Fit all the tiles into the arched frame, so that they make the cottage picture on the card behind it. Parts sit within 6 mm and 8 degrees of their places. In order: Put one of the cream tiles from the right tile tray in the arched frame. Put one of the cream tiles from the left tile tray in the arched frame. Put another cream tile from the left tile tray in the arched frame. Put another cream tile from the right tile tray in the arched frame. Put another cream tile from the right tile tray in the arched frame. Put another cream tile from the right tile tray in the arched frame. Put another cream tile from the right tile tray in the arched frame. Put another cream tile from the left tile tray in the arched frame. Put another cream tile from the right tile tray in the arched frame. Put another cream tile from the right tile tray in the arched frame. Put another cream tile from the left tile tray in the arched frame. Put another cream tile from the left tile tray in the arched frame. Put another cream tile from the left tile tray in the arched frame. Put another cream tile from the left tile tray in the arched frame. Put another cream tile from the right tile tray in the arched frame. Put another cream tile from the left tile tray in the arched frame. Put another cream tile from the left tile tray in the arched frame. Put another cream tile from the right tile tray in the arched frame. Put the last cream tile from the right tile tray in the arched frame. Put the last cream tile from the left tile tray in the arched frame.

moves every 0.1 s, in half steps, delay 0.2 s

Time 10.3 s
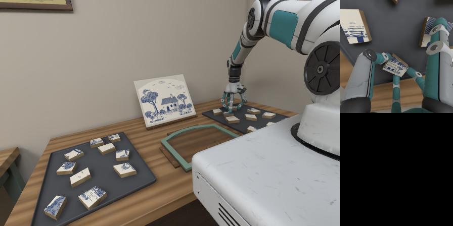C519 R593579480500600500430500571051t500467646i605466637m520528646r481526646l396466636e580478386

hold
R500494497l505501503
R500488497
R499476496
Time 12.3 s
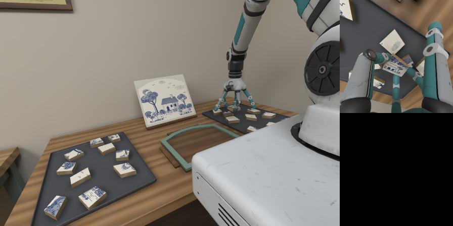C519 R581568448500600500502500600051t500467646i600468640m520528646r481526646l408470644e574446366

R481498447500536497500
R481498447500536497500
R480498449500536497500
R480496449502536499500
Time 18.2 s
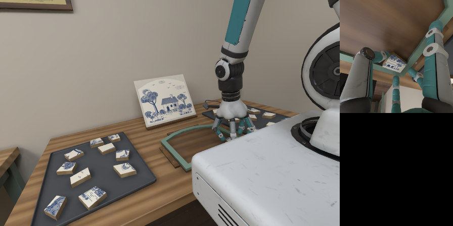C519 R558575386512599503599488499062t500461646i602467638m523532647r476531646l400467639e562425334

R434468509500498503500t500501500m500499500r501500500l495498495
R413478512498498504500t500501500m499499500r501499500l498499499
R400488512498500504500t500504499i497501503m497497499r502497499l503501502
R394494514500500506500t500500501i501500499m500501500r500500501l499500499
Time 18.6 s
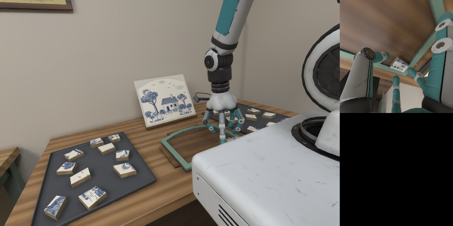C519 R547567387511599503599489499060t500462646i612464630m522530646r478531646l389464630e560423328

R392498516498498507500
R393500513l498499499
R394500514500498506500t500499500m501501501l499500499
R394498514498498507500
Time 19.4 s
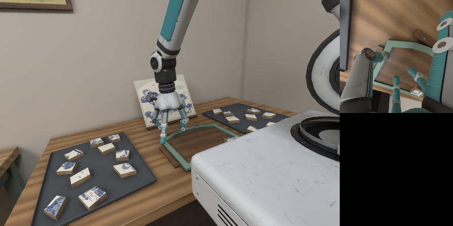C519 R499566393505600501600495502060t500462647i613463629m523531647r477531647l391465633e542430337

R395498513500498506500l496499496
R394498512500500506500
R394498514500498506500
R394498514
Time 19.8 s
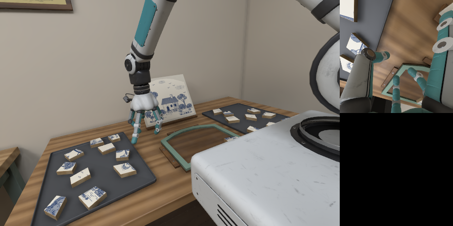C519 R474566396502600500600498502060t500462647i613463629m522531647r477531647l390464632e531437341

R395500513
R395500513
R394502514
R393508513501498502500
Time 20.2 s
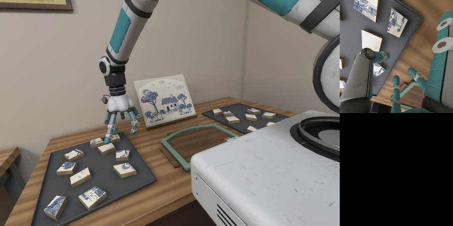C519 R450567399500600500600500503060t500462647i613463629m522531647r477531647l389464631e519447345

R397514512
R414516510
R434516509
R457514505500498503500
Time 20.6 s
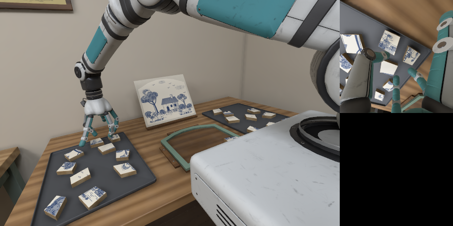C519 R427569402501600500600499504060t500462647i613463629m523531647r477531647l389464631e505464348

R476512502
R491506502
R500500500
hold
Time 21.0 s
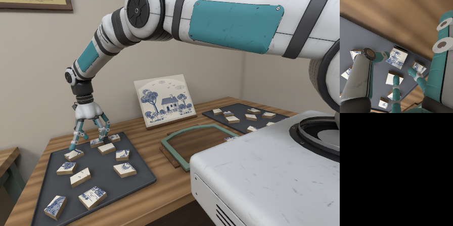C519 R418573403500600499600500505060t500462647i613463629m523531647r477531647l389464631e499478349

hold
hold
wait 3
R499508498
R496520498502500499500
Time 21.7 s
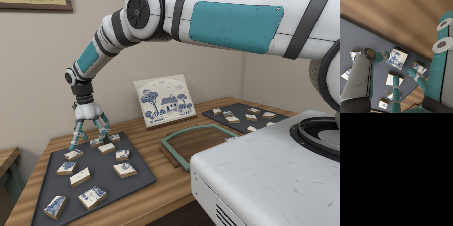C519 R418573403500600500600500505060t500462647i613463629m523531647r477531647l389464631e499478350

R497526500
R500520500t500502500m499498500r502498500l498499498
R504512499t500506500m497495500r503495500
R504506499m497495500r503495500
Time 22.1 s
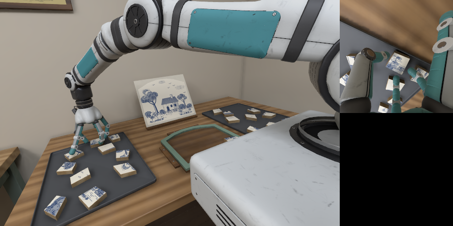C519 R417578404501600500600499505060t500462647i613463629m522531647r478531647l389464631e498482350

Rt500506500m496495500r503495500
Rt500502499m499499499r501499499
Rt500505498i498501502m497496498r503497498l501500500
Rt500507497i494502505m496495497r504495497l504501503
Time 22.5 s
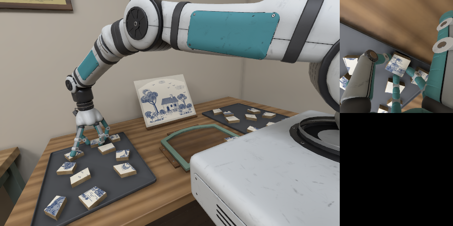C519 R417579404501600500600499505048t500468647i613463629m519526647r481526647l388464630e497483350

Rr504495498l506502505
R503492497i494502505m496495498l505502504
R503482497t500505498i494502505l504501503
R504468499i494502505r503497499
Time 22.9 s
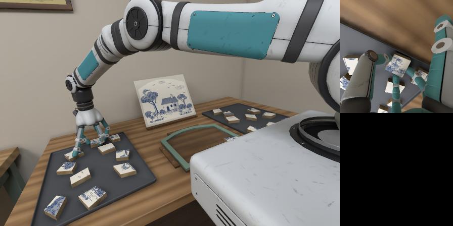C519 R417579404500600500600499505046t500470646i608465633m519526646r481524646l396466637e497483350

R510456499500496500500i494502504
R523450496500488500500i494502504r504497499l499500500
R536452493500478500500i493502504
R548464491500470500500i493502504
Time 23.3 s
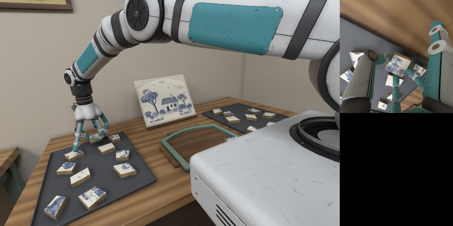C519 R418572403500600500600500507046t500470646i601468639m519526646r481524646l401468641e499479349

R553478491500466500500i493502504l501500501
R556490492500464500500i493502503l503501502
R557496490500464500500
R556498489499464498500l501500500
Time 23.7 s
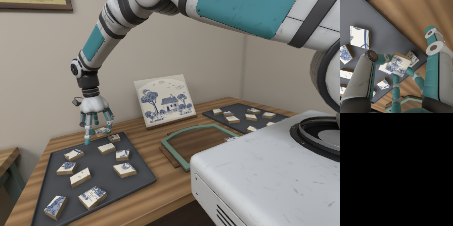C519 R428566402500600501595500530046t500470646i593470643m519526646r482524646l401468640e505465347

R556496489499464498500
R556496492500464500500l501500500
R556496492500464500500l504501502
R556498489500464500500
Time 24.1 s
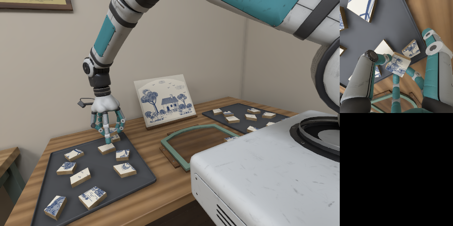C519 R440566400500600500583500556046t500470646i589471645m519526646r482524646l403468641e511455346

R556498489500464500500l505502502
R555498490499464498500
R555498490499464498500l504501502
R557498490500464500500
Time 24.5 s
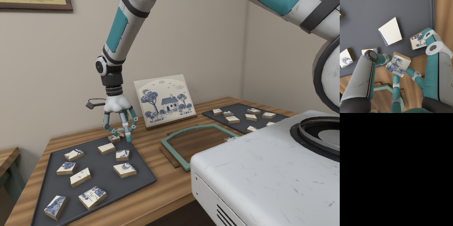C519 R453566398500600500562500579046t500470646i589471645m519526646r482524646l409470644e519446344

R557496490500464500500
R556496489499464498500
R555498490500464497500
R556498492500464497500
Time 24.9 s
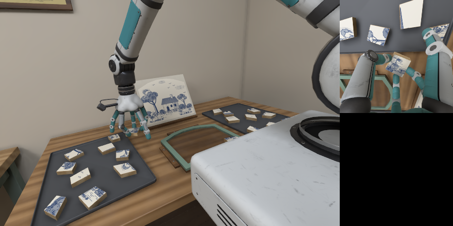C519 R464566396500600500541500591046t500470646i589471645m519526646r482524646l411471645e524442342

R555498490500464497500
R555498490499464496500
R556498492500464494500r505498498
R556496492500464497500
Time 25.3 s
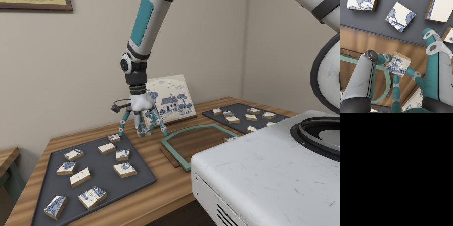C519 R476566394502600500514499599046t500470646i589471645m519526646r482524646l411471645e530437340

R556498489499464496500
R556498489499464496500
R555498490499464496500
R555498490499464496500
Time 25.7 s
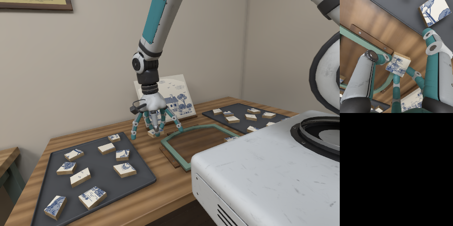C519 R488566392505600501486500599046t500470646i589471645m520526646r483525646l411471645e535433338

R555498490499464496500
R555498490499464496500
R556498492499464496500
R555498490496464495500
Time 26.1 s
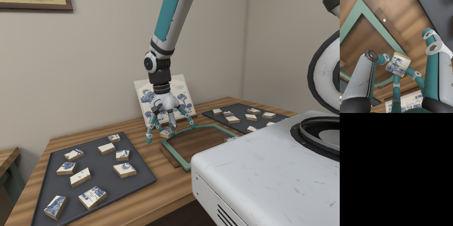C519 R500566390507600502459501591046t500470646i589471645m520526646r483525646l411471645e540430335

R555498490496464495500
R555498490499464496500
R556498489499464496500m495495498r503497499
R555498490496464495500
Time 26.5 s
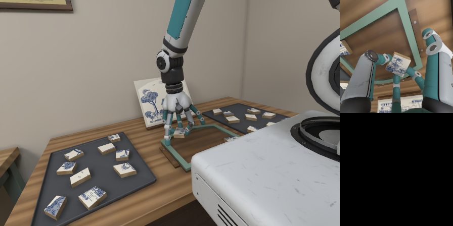C519 R511566388510600502435505576046t500470646i589471645m520526646r483525646l411471645e545427333

R556498492496464495500
R556498492498464494500
R556498489498466494500
R556500489496466495500
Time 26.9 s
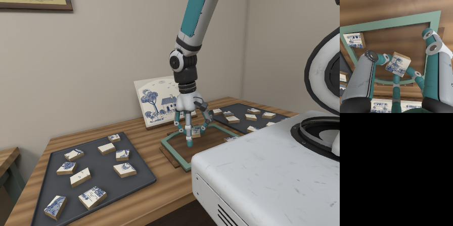C519 R523566386512599503417508555046t500470646i589471645m519526646r482525646l411471645e551425330

R555500490496464495500
R555504490495464494500
R555508490495466494500
R546514492496470495500
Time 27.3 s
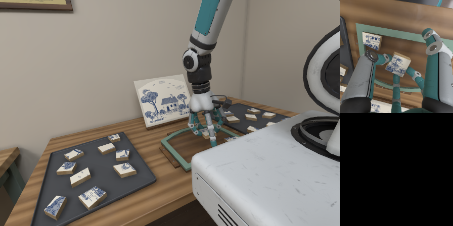C519 R535566384515599504405513530046t500470646i589471645m519526646r482525646l411471645e555423327

R539516493497476497500
R525518495497484497500
R515518495499492498500
R507512499
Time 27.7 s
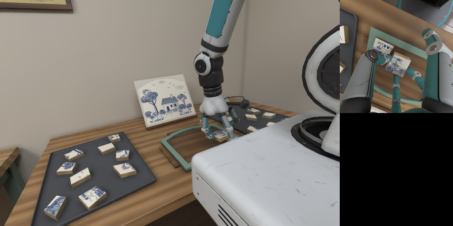C519 R545569383517599504402516509046t500470646i589471645m519526646r482525646l411471645e557423328

hold
hold
hold
R500504500502502499500
R498510501502502496500m494495497
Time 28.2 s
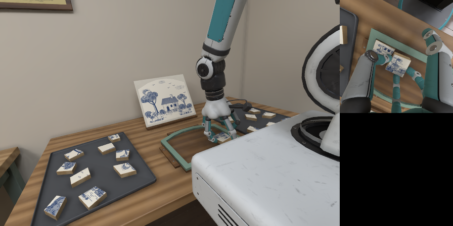C519 R546572383517598504402517507046t500470646i589471645m519526646r482525646l411471645e557424330

R498516501
R500518500502500499500
R503514500
R504508499
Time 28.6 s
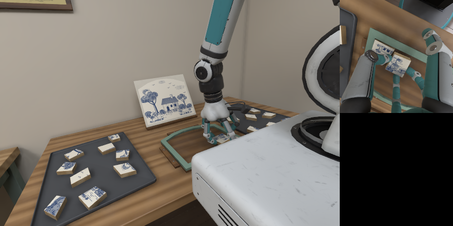C519 R545574383519598505402519508046t500470646i589471645m519526646r482525646l411471645e555425332

R509504498
R513502497
hold
R504498499
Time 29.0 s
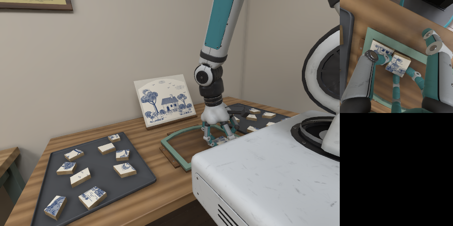C519 R546577383519598505402519508046t500470646i589471645m519526646r482525646l411471645e554426335

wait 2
Rt500502499m497497499r502498499
Rt500499500m500499500r500499500
Rm500501500r500501500
Rm500501500r500501500
Rt500499500m500501500r499501500
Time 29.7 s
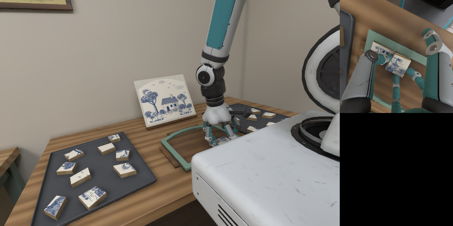C519 R547577383519598505402519508047t500469646i589471645m519526646r481525646l411471645e555426335

Rt500498500i502499499m501501500r499502500l498500499
Rt500496500i503499499m502503500r498504500l497499499
R502496499i509497496l491497495
R502492499t500497500i515495491m501501500l487496492
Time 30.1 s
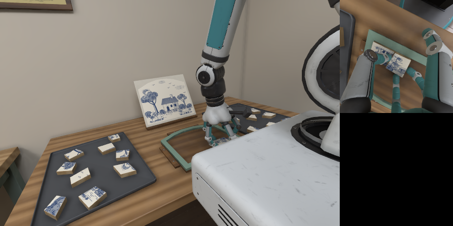C519 R547577383519598505402519508050t500468646i589471645m520528647r480526647l411471645e555426335

R502484499i515495490r499501500l487496492
R496472498498496501500i512496491l487496491
R490462498498492501500t500498501i508497493m501501500r499502500l490497492
R477462498496484501500i506498495r499502500
